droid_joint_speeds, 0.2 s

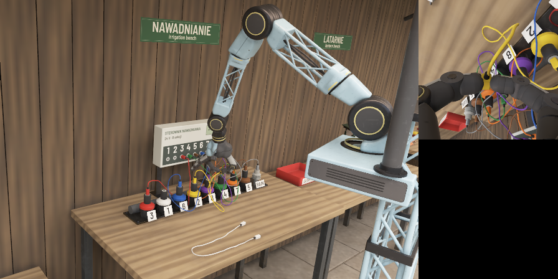R joints -8 52 -13 109 -23 18 8, 685 -102 215, 5 -30 -95, 97 25 -3, 7, tips 0 -18 157, 30 126 155, 0 12 159, -30 126 155. Torso joints 776. Camera -219 1374 868, 53 -80 -28, -82 -57 8

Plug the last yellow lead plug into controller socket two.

[-0.17, 0.02, -0.07, -0.21, -0.63, -0.15, -0.64, 1.00, 0.000, 0.000, 0.000, 0.000, 0.000, 0.000, 0.000, 0.000, 0.000, 0.000, 0.000, 0.000, 0.000]
